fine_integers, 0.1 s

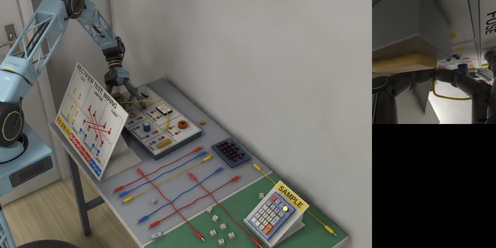R 622 191 67, -36 -70 -62, 85 -52 9, 3, tips 0 -14 159, 30 94 176, 0 12 161, -30 94 177. Base. Camera -204 -1207 1358, 49 58 -65, 76 -64 1
62178,19099,6663,21671,11522,-9734,301,0,-1429,15904,3034,9354,17647,0,1202,16101,-3034,9387,17680,0,0,0

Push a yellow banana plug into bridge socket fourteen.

62143,19030,6646,21679,11527,-9707,0,0,-346,15184,3034,9394,17635,0,-503,15046,-3034,9425,17646,5,1,1
